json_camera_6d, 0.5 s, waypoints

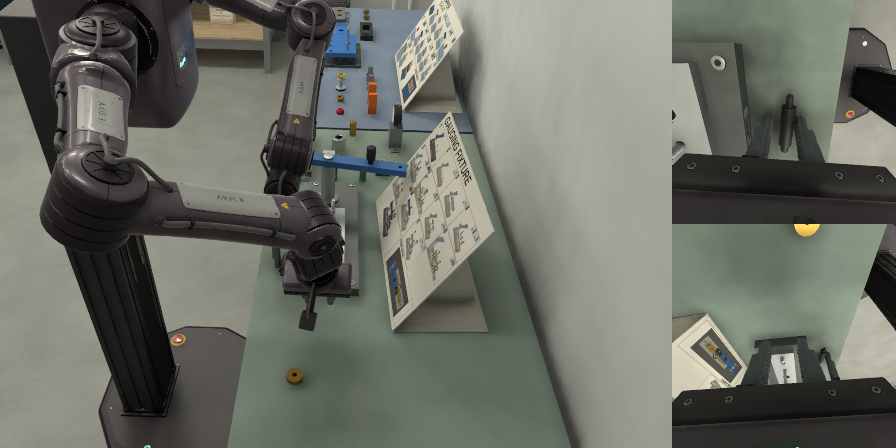R -30 132 1046, 0 43 90, -100 -5 3, 30. L -110 85 1273, -2 77 64, -99 -9 7, 26. Base. Camera 1754, 3 -77 -64
{"right": {"position": [-0.030, 0.132, 1.046], "rotation": [-0.057, 0.903, -0.426, -0.998, -0.051, 0.025], "gripper": 0.030}, "left": {"position": [-0.110, 0.085, 1.273], "rotation": [-0.107, 0.632, -0.767, -0.994, -0.087, 0.067], "gripper": 0.026}, "base": [0.000, 0.000, 0.000]}

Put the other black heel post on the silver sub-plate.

{"right": {"position": [-0.030, 0.132, 1.046], "rotation": [-0.057, 0.903, -0.426, -0.998, -0.051, 0.025], "gripper": 0.030}, "left": {"position": [-0.113, 0.074, 1.265], "rotation": [-0.107, 0.631, -0.768, -0.994, -0.085, 0.068], "gripper": 0.026}, "base": [0.000, 0.000, 0.000]}
